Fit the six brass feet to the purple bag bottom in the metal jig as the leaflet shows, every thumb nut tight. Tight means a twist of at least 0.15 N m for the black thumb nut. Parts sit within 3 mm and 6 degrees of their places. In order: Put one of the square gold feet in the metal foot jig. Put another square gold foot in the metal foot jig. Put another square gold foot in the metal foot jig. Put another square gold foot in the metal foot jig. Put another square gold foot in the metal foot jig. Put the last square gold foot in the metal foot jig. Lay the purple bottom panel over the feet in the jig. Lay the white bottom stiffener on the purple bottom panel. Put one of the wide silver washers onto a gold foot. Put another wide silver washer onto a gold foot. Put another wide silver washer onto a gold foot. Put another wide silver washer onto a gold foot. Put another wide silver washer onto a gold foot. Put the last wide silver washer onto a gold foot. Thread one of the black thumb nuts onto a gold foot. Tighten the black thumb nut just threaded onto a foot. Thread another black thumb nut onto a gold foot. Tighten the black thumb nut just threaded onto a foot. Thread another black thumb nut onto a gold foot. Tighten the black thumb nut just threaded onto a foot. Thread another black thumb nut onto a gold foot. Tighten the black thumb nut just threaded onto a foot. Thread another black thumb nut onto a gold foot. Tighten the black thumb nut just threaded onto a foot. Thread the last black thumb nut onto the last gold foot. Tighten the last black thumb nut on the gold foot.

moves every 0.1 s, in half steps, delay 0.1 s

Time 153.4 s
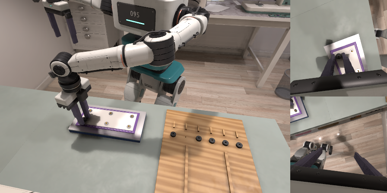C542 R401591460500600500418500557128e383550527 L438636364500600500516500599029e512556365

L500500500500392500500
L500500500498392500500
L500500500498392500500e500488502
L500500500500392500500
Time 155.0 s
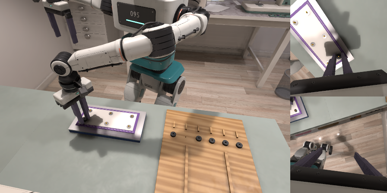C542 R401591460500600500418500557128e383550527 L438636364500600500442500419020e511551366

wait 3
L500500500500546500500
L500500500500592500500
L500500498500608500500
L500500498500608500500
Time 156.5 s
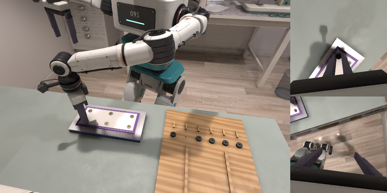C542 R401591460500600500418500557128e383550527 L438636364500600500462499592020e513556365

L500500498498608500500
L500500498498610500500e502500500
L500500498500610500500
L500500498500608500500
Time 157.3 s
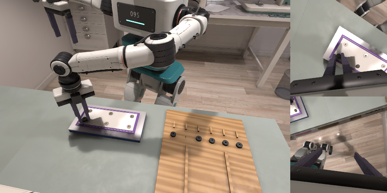C542 R401591460500600500418500557128e383550527 L438636364500600500596500529020e513558365

L500500498498610500500
L500500498498610500500
L500500498500608500500
L500500498500608500500
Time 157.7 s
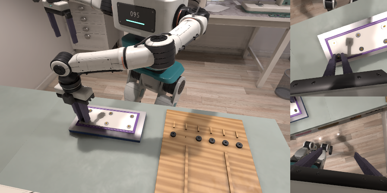C542 R401591460500600500418500557128e383550527 L438636364500600500585500448020e513559365

L500500498500608500500e500498502
L500500498498602500510
L500500500498562500509
L500500500500520500500
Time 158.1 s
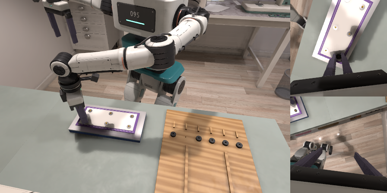C542 R401591460500600500418500557128e383550527 L438636364500600500531500405020e513559365

L500500498500504500500
L500502500500492500500
L500502502498452500500
L500500502500412500500
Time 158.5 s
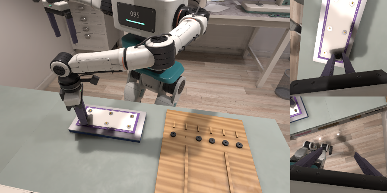C542 R401591460500600500418500557128e383550527 L438636364500600500529500404029e513559365

L498498502500396500500
L498500500500392500500
L500500500500392500500
L500500500500392500500
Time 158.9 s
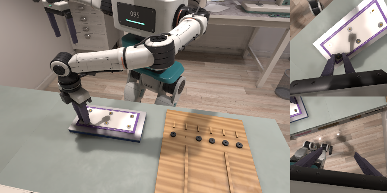C542 R401591460500600500418500557128e383550527 L438636364500600500583500445029e513559365

L500500500500392500500e502492500
L500500500500392500500
L500500500500392500500
L500500500500390500500
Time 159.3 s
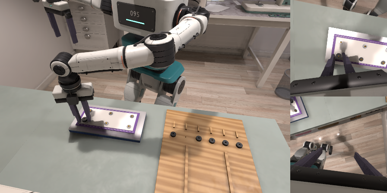C542 R401590460500600500418500557128e383550527 L438636364500600500597500525029e512558365

L500500500500390500500
L500500500500392500500
L500500500500392500500e498488502
L500500500500392500500
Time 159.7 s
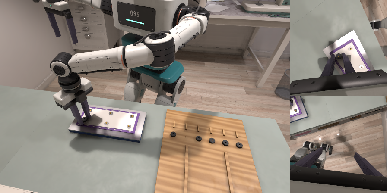C542 R401591460500600500418500557128e383550527 L438636364500600500546500589029e512558365

L500500500500392500500
L500498500500392500500
L500500500500392500500
L500500500498392500500
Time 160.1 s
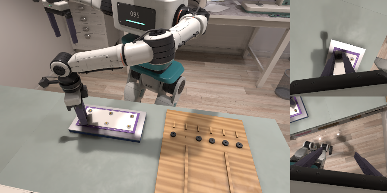C542 R401590460500600500418500557128e383550527 L438636364500600500456500590029e512555365

L500500500498392500500
L500500502500392500500
L500500500500390500500
L500500498500390500500
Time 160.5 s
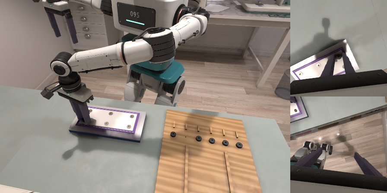C542 R401591460500600500418500557128e383550527 L438636364500600500404500527029e512554366

L500500500500392500500
L500500500500392500500
L500500500500392500500
L500500500500400500471
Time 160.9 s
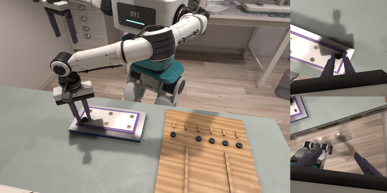C542 R401591460500600500418500557128e383550527 L438636364500600500416500447029e512553366

L500500500500438500500
L500500500500478500500
hold
L500500500
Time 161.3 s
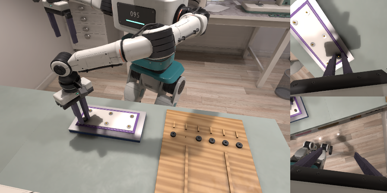C542 R401591460500600500418500557128e383550527 L438636364500600500442500419020e511552366

hold
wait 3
L500500500500546500500
L500500500500592500500
L500500500500608500500
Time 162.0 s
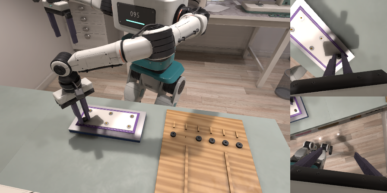C542 R401591460500600500418500557128e383550527 L438636364500600500418500443020e512553366

L500500500500608500500e498502500
L500500500500608500500
L500500500500608500500
L500500498500610500500
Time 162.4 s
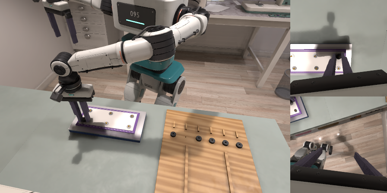C542 R401591460500600500418500557128e383550527 L438636364500600500401500513020e512553366

L500500498500610500500
L500500498500608500500
L500500498500608500500
L500500498498608500500
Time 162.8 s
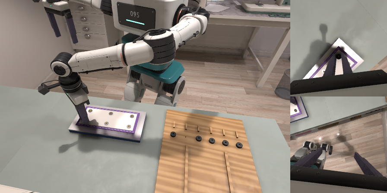C542 R401591460500600500418500557128e383550527 L438636364500600501452499588020e512556365

L500500498498608500500
L500500498500610500500
L500500498500610500500
L500500498498608500500
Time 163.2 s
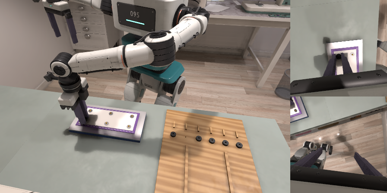C542 R401591460500600500418500557128e383550527 L438636364500600501524499597020e513557365

L500500498498604500500
L500500498498588500500
L500500498500568502500
L500500498500546502500
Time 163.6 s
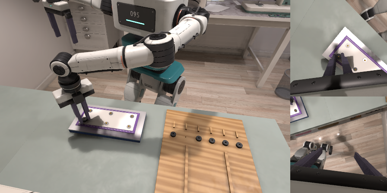C542 R401591460500600500418500557128e383550527 L438636364500600501585500553020e513558365

L500500498498528500500
L500500498498522500500
L500500498500522502500
L500500498500520500500
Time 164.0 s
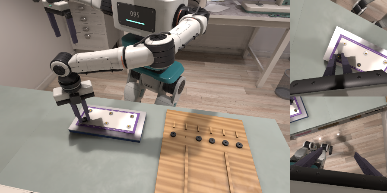C542 R401591460500600500418500557128e383550527 L438636364500600501593500536020e513559365

L500500498498520500500
L500500498498520502500
L500500498500520500500
L500500498500522500500
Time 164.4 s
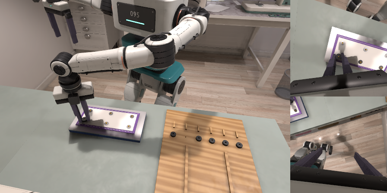C542 R401591460500600500418500557128e383550527 L438636364500600501598500522020e513559365

L500500498498522500500
L500500498498520500500
L500500498500520500500
L500500498500522500500
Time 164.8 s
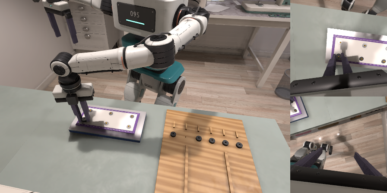C542 R401591460500600500418500557128e383550527 L438636364500600500600500506020e513559365

L500500498498522500500
L500500498498520500500
L500500500500494500500
hold
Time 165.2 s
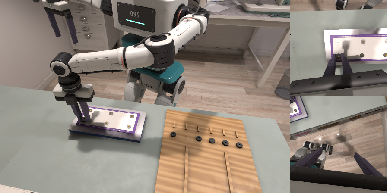C542 R401591460500600500418500557128e383550527 L438636364500600500600500498020e513559365

hold
hold
hold
L500500500500524500500
L500500500500550500500
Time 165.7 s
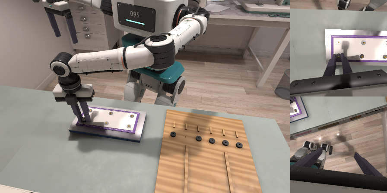C542 R401591460500600500418500557128e383550527 L438636364500600500600500493020e513559365

L500500500500562500500
L500500500500562500500
L500500500502562500500
L500500500502564500500
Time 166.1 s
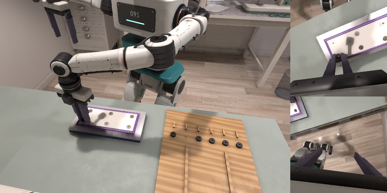C542 R401591460500600500418500557128e383550527 L438636364500600501587500450020e513560365

L500500500500564500500
L500500500500558500500
L500500500500538500500
hold
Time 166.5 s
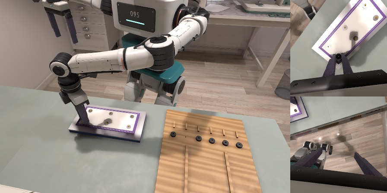C542 R401591460500600500418500557128e383550527 L438636364501600501562500421021e512560365

hold
L502500500500502500510
hold
hold
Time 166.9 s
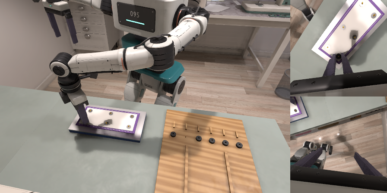C542 R401591460500600500418500557128e383550527 L438636364500600501561500421021e513560365

hold
L500498500
L500484500
L506470499500498500500
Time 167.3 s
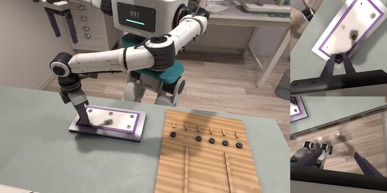C542 R401591460500600500418500557128e383550527 L439635364501600501561500420031e513559365

L533466496500488500500
L562468492500476500500
L584478487500468500500
L595490486500466500500
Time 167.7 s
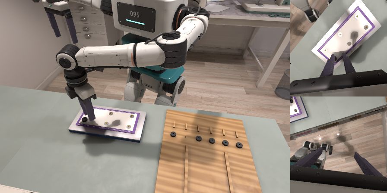C542 R401591460500600500418500557128e383550527 L448629363500600500570500429031e520556361

L599498487500466500500
L599502485502466498500
L599502485502464498500e595494486
L599502487502464498500e592488494
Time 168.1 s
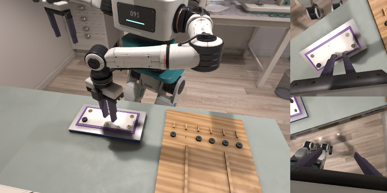C542 R401591460500600500418500557128e383550527 L470628360499600500586501450031e542554354

L599500487500466498500e595492500
L599500487500466498500
L599500487502466498500
L599502487502466498500
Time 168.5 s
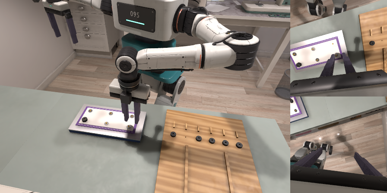C542 R401591460500600500418500557128e383550527 L494628356499600500597501478031e570553355

L597500485500466498500
L597500485500466498500
L599502487500466498500
L594506488500466498500
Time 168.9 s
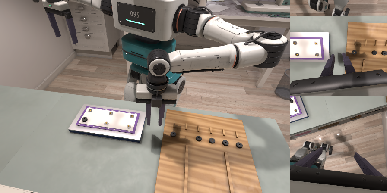C542 R401591460500600500418500557128e383550527 L516628353499600500600501504031e591555362

L580516488500470498500
L562524490500476498500
L535528497500486498500
L512526500
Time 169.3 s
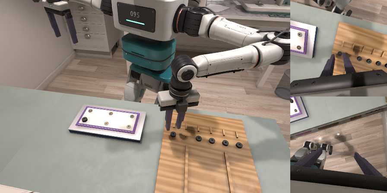C542 R401591460500600500418500557128e383550527 L530633351500600500597500522031e602558370

L502516500
hold
hold
hold
L499508496
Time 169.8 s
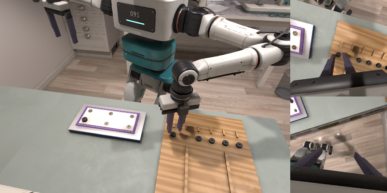C542 R401591460500600500418500557128e383550527 L530635351500600500597500522031e602559370

L499518494
L499526496
L498528498
L500520500
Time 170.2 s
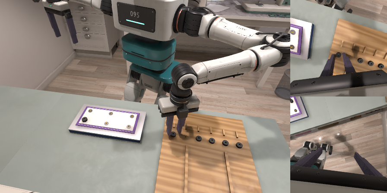C542 R401591460500600500418500557128e383550527 L530640350500600500597500522031e601560369

L500512500500502500469
L500506500
L500502500
hold
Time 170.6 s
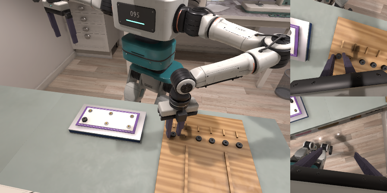C542 R401591460500600500418500557128e383550527 L530642350500600500598500521031e601560369

hold
hold
L500498500
L500484500500498500500
Re500500500 L498466500500492500500e502486502
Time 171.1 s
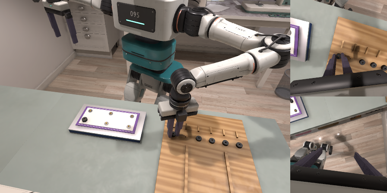C542 R401591460500600500418500557128e383550527 L530642350500600500598500521020e601560369

L487452504500464500500e493484495
L471444508500434500500e483484488
L450456516500416500500e459486472
L431472521502408500500e442484464
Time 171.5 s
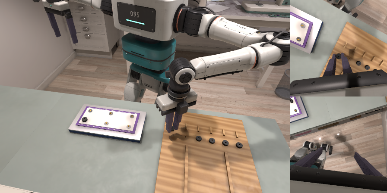C542 R401591460500600500418500557128e383550527 L525631351500600500584500555020e597556366

L420488524502406500500
L418496524500406500500
L420500526500406500500
L420500526500406502500
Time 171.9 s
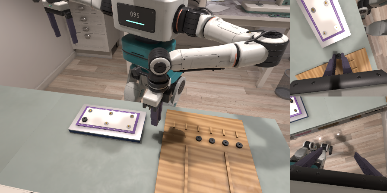C542 R401590460500600500418500557128e383551527 L508628357501600500527499596020e580554358

L418500525498406502500e422490478
L418500525498406500500e414484483
L418500525500406500500
L418500525500406502500
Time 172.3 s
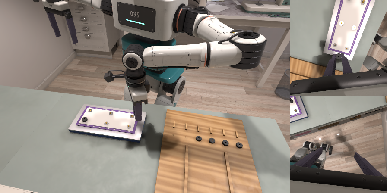C542 R401591460500600500418500557128e383551527 L490628363501600500457500590020e561552354

L420500524500406502500
L420500524500406500500
L418500525500406500500
L418500525498406500500
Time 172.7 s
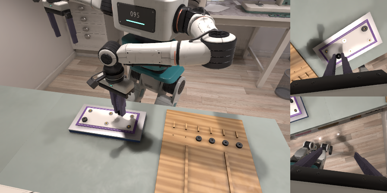C542 R401591460500600500418500557128e383550527 L471628368501600501408500539020e542552354

L420500526498406502500
L420500526498406502500e420492524
L420502524500408502500
L422504522500412502500
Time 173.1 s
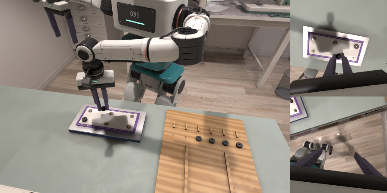C542 R401590459500600500418500557128e383550527 L453628374501600500405501468020e524551360

L437512520500426500500
L454518514500446500500
L475522507500472502500
L492522501
